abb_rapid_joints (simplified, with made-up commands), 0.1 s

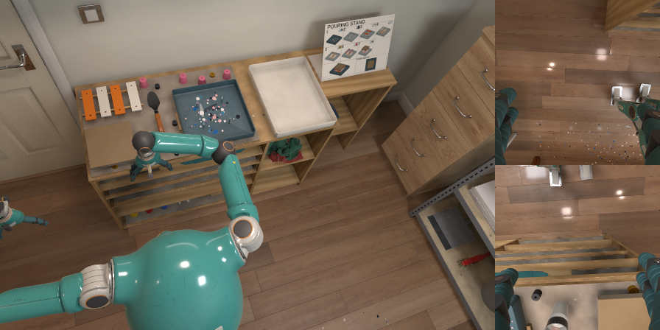R joints 103 29 -49 96 87 -114 -3, 439 19 191, 0 0 -100, 0 100 0, 126, tips 0 -75 146, 12 74 147, -12 74 147. L joints -1 90 33 109 -87 99 -72, 359 502 133, 0 0 -100, 0 -100 0, 126, tips 0 75 145, 12 -74 147, -12 -74 147. Torso joints 422. Base. Camera -205 1 1476, 40 -25 -88, -30 -94 13
T_ROB_R: MoveAbsJ [102.8,29.4,-49.4,96.5,87.0,-113.5,-3.1], v10, fine, tool0;
T_ROB_R: g_MoveTo 126.1;
T_ROB_R: Set_thumb [0.0,-74.9,145.6];
T_ROB_R: Set_index [11.5,73.6,146.7];
T_ROB_R: Set_middle [-11.5,73.6,146.7];
T_ROB_L: MoveAbsJ [-1.4,89.8,32.6,108.6,-87.0,99.4,-71.7], v10, fine, tool0;
T_ROB_L: g_MoveTo 126.1;
T_ROB_L: Set_thumb [0.0,75.1,145.4];
T_ROB_L: Set_index [11.5,-74.1,146.5];
T_ROB_L: Set_middle [-11.5,-74.1,146.5];
Set_torso [422.3];
Set_base [0.0,0.0,0.0];

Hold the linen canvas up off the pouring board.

T_ROB_R: MoveAbsJ [102.6,29.6,-49.3,96.5,86.9,-113.4,-3.4], v80, fine, tool0;
T_ROB_L: MoveAbsJ [-1.1,90.2,32.1,108.6,-86.8,99.1,-71.4], v80, fine, tool0;
Set_base [-7.0,9.6,0.0];
